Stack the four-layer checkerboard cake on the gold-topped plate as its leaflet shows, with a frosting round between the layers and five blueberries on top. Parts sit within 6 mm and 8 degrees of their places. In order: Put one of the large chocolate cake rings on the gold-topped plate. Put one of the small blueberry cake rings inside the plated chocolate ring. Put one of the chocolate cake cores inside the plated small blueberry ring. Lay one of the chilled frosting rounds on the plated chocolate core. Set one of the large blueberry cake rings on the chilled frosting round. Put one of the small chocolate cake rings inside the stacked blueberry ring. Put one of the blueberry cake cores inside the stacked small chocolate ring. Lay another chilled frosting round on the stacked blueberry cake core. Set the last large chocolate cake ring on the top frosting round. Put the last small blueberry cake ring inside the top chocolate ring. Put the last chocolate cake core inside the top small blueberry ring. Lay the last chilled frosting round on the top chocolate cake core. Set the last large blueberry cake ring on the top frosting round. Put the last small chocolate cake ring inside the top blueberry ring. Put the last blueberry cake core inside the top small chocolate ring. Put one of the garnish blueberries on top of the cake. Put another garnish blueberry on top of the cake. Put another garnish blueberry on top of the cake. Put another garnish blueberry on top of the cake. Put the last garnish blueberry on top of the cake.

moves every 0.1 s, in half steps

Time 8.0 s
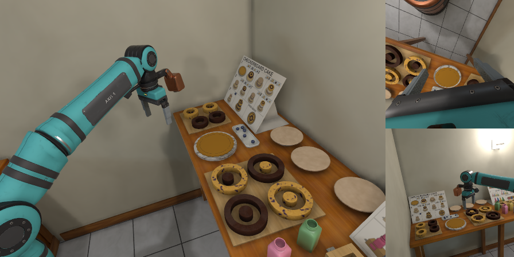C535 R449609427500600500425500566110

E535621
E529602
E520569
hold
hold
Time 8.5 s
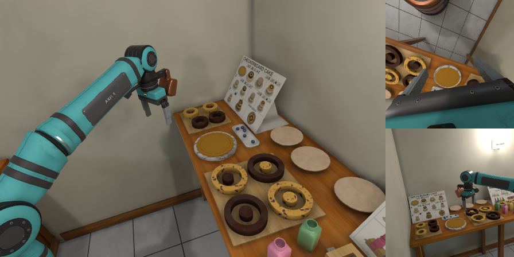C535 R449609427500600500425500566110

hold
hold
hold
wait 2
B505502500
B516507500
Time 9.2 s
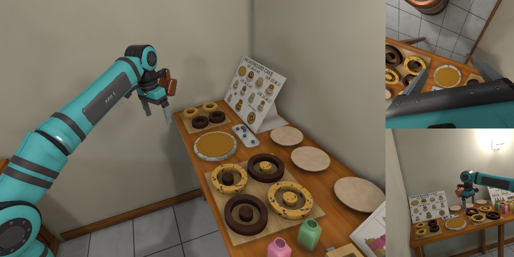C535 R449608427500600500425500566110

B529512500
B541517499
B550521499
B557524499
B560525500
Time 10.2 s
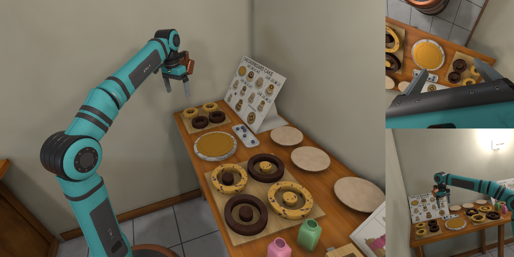C535 R466609478500600500425500566110

hold
hold
hold
hold
hold
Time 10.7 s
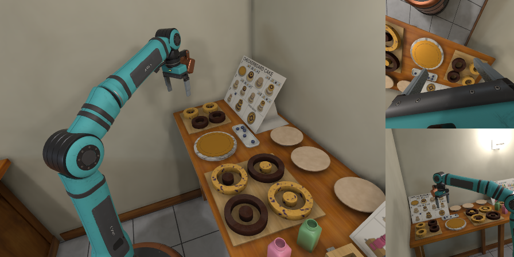C535 R466608479500600500425500566110

R507504481
R515508460
R529518430
R538528408
R545534391
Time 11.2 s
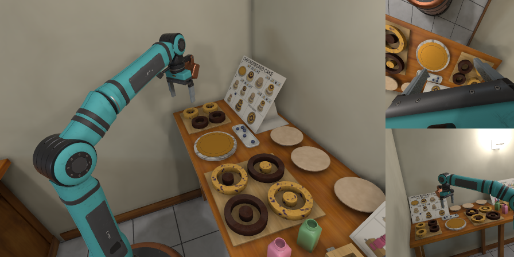C535 R472613467500600500425500566110

R547538384500500500460
R547538384500500500460
R549540383499500498462
R549540383
R549540383
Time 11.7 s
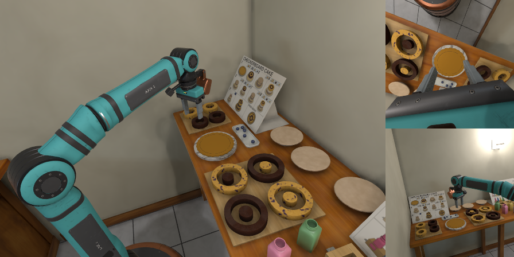C535 R482622442500600500425500566064

R547540384
R547542384
R547542384
R547544384
R548544385
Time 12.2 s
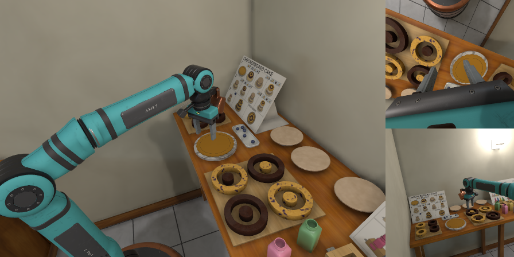C535 R493631418500600500425500566064

R548546385
R548546385
R547548387
R547550387
R545552388
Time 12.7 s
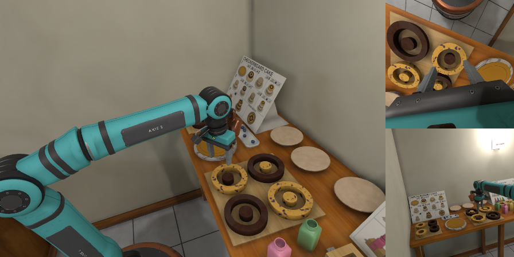C535 R503642393500600500425499566064

R545554388
R545556391
R545562391
R544564395
R540564406500500500500
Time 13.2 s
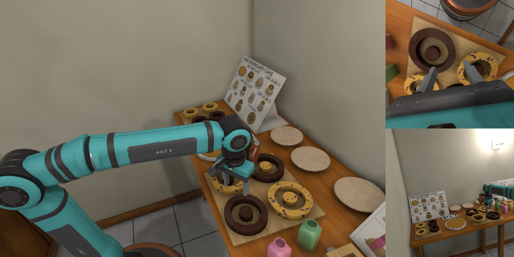C535 R513655370500600500425499566064

R533558420
R523546442
R514530461
R507516481
hold
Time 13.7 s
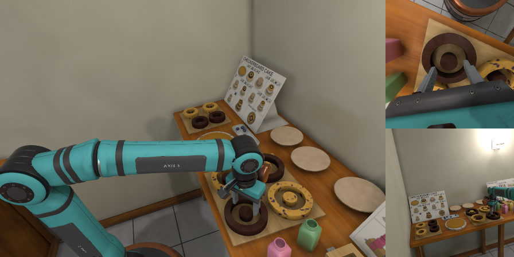C535 R517664360499600501425499566064

hold
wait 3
R497496500
R496494501
hold
hold
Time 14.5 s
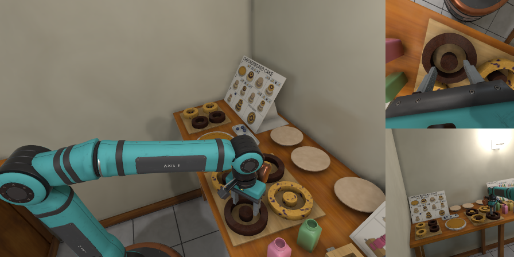C535 R517663360500600500425499566064

hold
R496512498499500498500
R495526497
R495540497
R497540497
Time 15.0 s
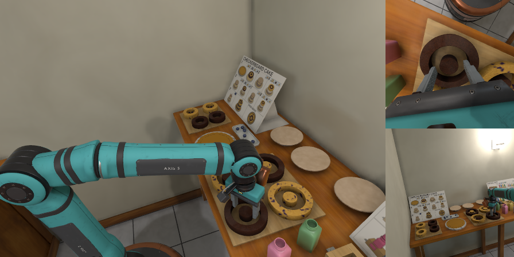C535 R517668360500600500425500566064

R499536498
R497526500
hold
R497504500500500500515
hold
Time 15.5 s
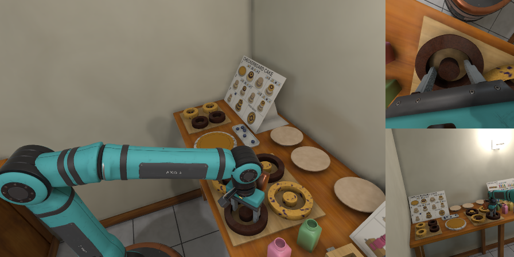C535 R517673360500600500425500566067

hold
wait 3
R497476500
R497454503
R495430512
R494422529
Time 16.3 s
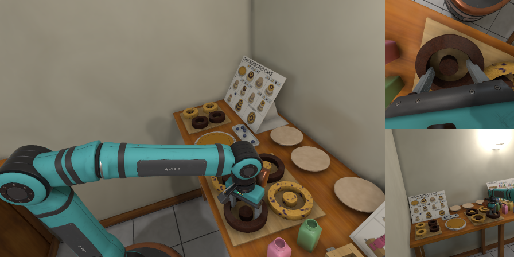C535 R517667360500600500425500566077

R487430564
R481444597
R475464623
R473476633502500499500
R472488637
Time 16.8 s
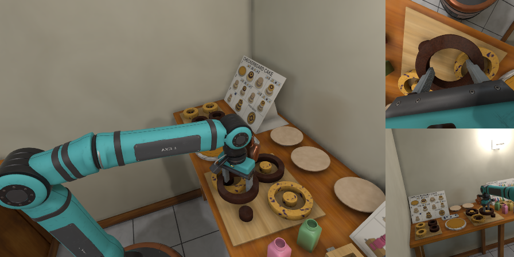C535 R513656380500600499425501566077

R473496639
R473502639
R473506639
R473508639
R473512639
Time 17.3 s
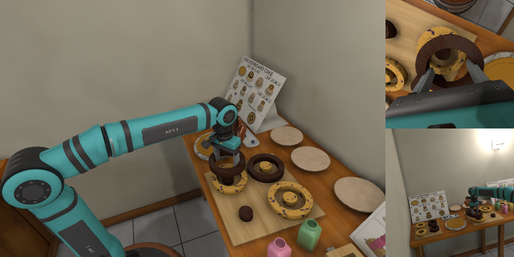C535 R508657410501600499425501566077

R473516639
R473518639
R473522639
R473524636
R475528626
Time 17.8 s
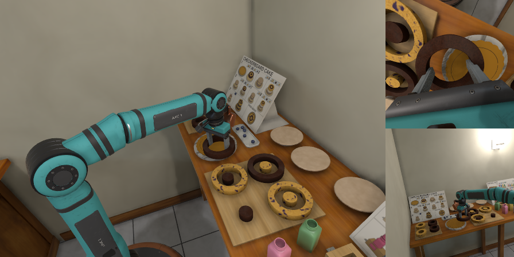C535 R502661440501600499425501566077

R477528613
R483524587
R488518562
R494508532
hold
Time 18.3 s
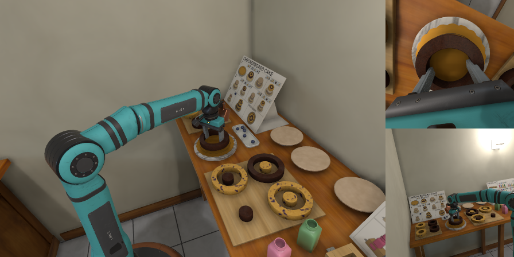C535 R499666458500600499425501566077

hold
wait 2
R499498498
R500498497
hold
hold
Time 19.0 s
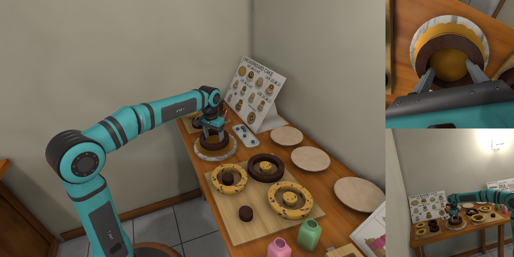C535 R499666458500600500425500566077

hold
R500504497
R500510497
R500514497
R499514498
R499508498
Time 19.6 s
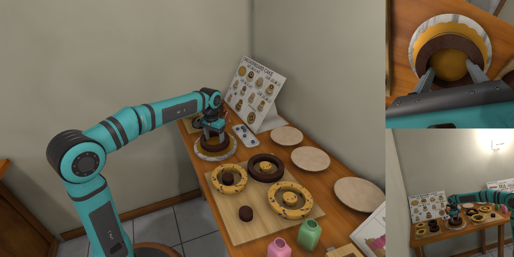C535 R499669458500600500425500566077

hold
hold
R499498498501500502490
hold
hold
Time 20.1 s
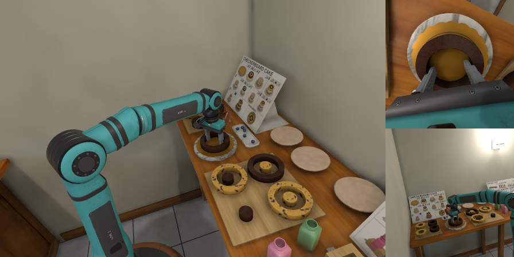C535 R499670458500600500425500566067

hold
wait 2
R499478498
R497460500
R490448516
R482450540
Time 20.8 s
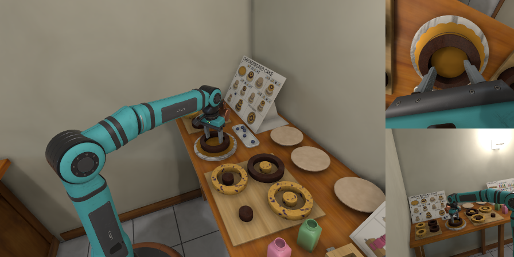C535 R499665459500600501425499566067

R470460575500502500500
R463466600500504500460
R455476615500504500460
R453482621500504500460
R451486621500504500479
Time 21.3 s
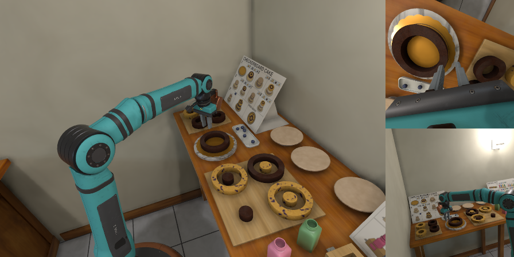C535 R491658479500600500426500568026

R451490621500504500500
R452496621500504500500
R453500622503506500500
R452504621
R453506618501504501500
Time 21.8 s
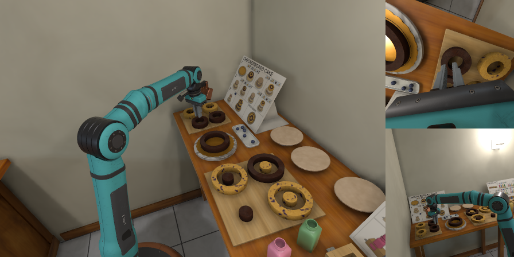C535 R481657506501600500429500570014

R453510620500504500500
R455514619500504500500
R458518610
R463520595501502501500
R470520571
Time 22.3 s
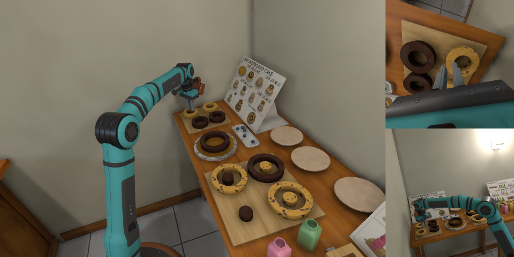C535 R472661531501600499430501572014

R481516548
R491508524
hold
R499498499
hold
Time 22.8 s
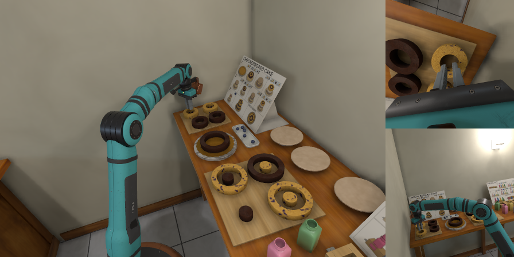C535 R469664537500600500431500572014

hold
R501510499
R503524497
R503536497
R501540496
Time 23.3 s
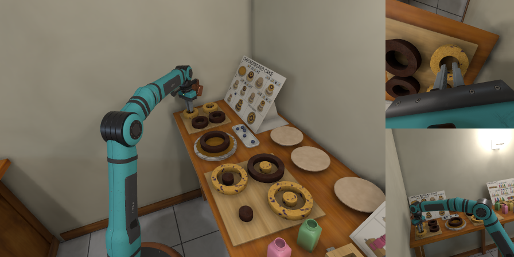C535 R469667537500600500431500572014

R500532497
R500524497
hold
R500504497501500499515
hold
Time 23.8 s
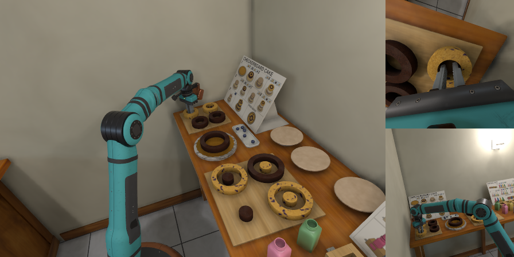C535 R469673537500600500431500572026

hold
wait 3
R500482497
R500466494
R500452489
R504448482
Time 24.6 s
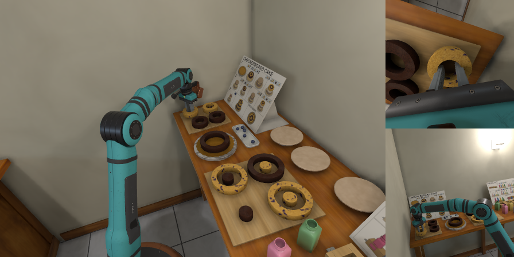C535 R469670537501600500431500572026

R511448469
R517448453
R525448427
R535450406
R542456387
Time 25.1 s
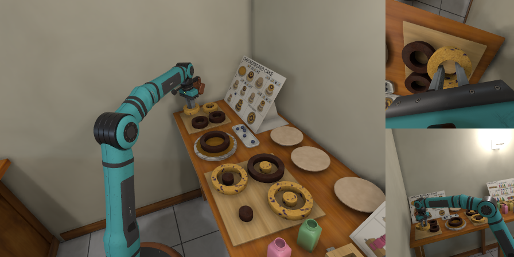C535 R472659528501600500431500572026

R546466380499500501500
R546478377
R546486377
R547490376
R547494376
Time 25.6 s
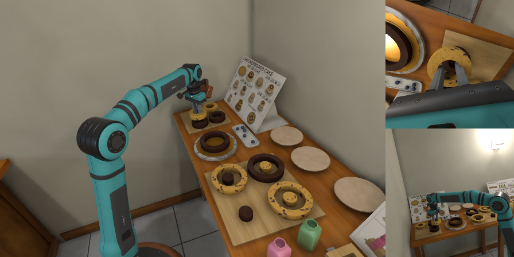C535 R483654500500600500431500572026

R547500376
R546506377
R544510376
R544512379
R542518387
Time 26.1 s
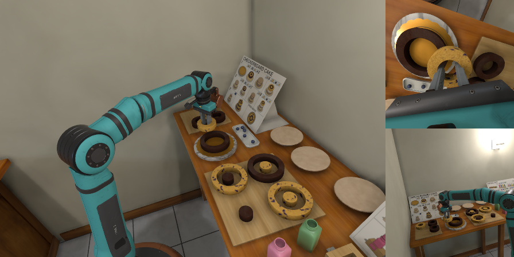C535 R492655476500600500431500572026

R536520402
R528518424
R519514449
R509508473
hold
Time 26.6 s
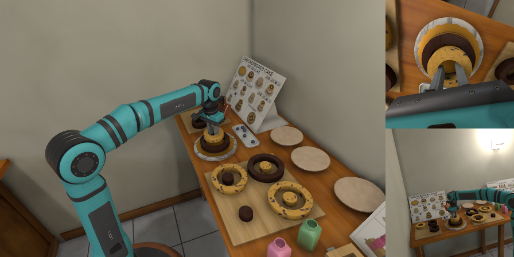C535 R499660458500600500431500572026

R499498496
hold
hold
R499506499
R499516501
R499526501
